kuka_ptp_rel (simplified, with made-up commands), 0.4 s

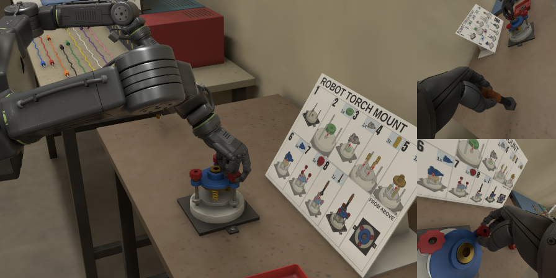R joints 110 19 -125 101 70 -77 122, 550 -100 117, 0 -1 -100, 80 -60 0, 18, tips 15 26 104, 22 59 106, 3 54 105, -9 36 47, -18 35 43. L joints 103 87 -99 110 104 -58 -21, 463 359 190, 0 0 -100, -76 65 0, 15, tips 14 -24 105, 19 -52 106, 4 -50 105, -10 -45 102, -23 -46 92. Torso joints 703. Base. Camera 261 -1040 715, 22 86 -46, 97 -25 -2

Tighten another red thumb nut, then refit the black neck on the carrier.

R: PTP_REL {A1 2.12, A2 -0.59, A3 -2.71, A4 -0.90, A5 1.85, A6 2.81, A7 -0.79}
R: GRIP(20.6)
R: SET_thumb({thumb_x -3.5, thumb_y -22.8, thumb_z 9.0})
R: SET_index({index_x 3.9, index_y 20.0, index_z 6.1})
R: SET_middle({middle_x -1.6, middle_y 13.7, middle_z 5.6})
L: PTP_REL {A1 0.01, A2 -0.24, A3 0.00, A4 -0.04, A5 -0.12, A6 -0.01, A7 0.23}
L: GRIP(0.0)
L: SET_thumb({thumb_x 1.0, thumb_y -0.4, thumb_z 0.1})
L: SET_index({index_x 0.4, index_y 1.1, index_z -0.5})
SET_base({forward 0.0, left 0.2, turn_left 0.07})
